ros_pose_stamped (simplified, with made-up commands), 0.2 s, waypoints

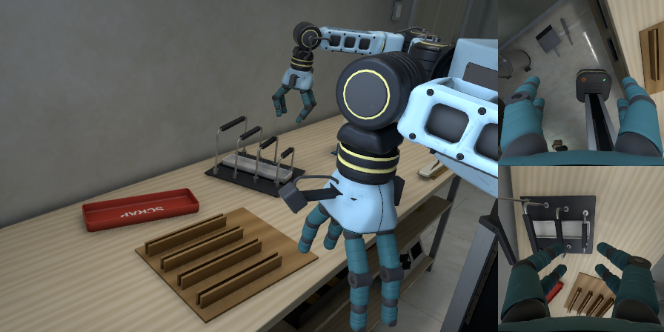R 221 -567 223, 5 -6 -100, -69 72 -7, 45, tips 19 -31 130, 19 30 131, -19 30 131, -19 -31 131. L 472 158 274, 0 0 -100, 0 -100 0, 112, tips 19 66 131, 19 -66 131, -19 -66 131, -19 66 131. Base. Camera 716 485 585, -31 -85 -42, -95 30 8
right_pose: {position: {x: 0.2209, y: -0.5668, z: 0.2229}, orientation: {x: -0.374, y: 0.927, z: -0.036, w: 0.010}}
right_gripper: {position: 0.0447}
right_thumb: {thumb_x: 0.0186, thumb_y: -0.0307, thumb_z: 0.1305}
right_index: {index_x: 0.0186, index_y: 0.0302, index_z: 0.1308}
right_middle: {middle_x: -0.0186, middle_y: 0.0300, middle_z: 0.1308}
right_ring: {ring_x: -0.0186, ring_y: -0.0305, ring_z: 0.1306}
left_pose: {position: {x: 0.4718, y: 0.1583, z: 0.2737}, orientation: {x: -1.000, y: 0.000, z: 0.001, w: 0.001}}
left_gripper: {position: 0.1117}
left_thumb: {thumb_x: 0.0186, thumb_y: 0.0661, thumb_z: 0.1310}
left_index: {index_x: 0.0186, index_y: -0.0661, index_z: 0.1310}
left_middle: {middle_x: -0.0186, middle_y: -0.0661, middle_z: 0.1310}
left_ring: {ring_x: -0.0186, ring_y: 0.0661, ring_z: 0.1310}
base: {forward: 0.0000, left: 0.0000, turn_left: 0.000}

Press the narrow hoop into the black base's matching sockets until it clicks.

right_pose: {position: {x: 0.2213, y: -0.5668, z: 0.2281}, orientation: {x: -0.374, y: 0.927, z: -0.034, w: 0.009}}
right_gripper: {position: 0.0451}
right_thumb: {thumb_x: 0.0186, thumb_y: -0.0305, thumb_z: 0.1304}
right_index: {index_x: 0.0186, index_y: 0.0305, index_z: 0.1309}
right_middle: {middle_x: -0.0186, middle_y: 0.0304, middle_z: 0.1306}
right_ring: {ring_x: -0.0186, ring_y: -0.0315, ring_z: 0.1305}
left_pose: {position: {x: 0.4718, y: 0.1582, z: 0.2739}, orientation: {x: -1.000, y: 0.000, z: 0.001, w: 0.000}}
base: {forward: 0.0000, left: 0.0001, turn_left: 0.000}
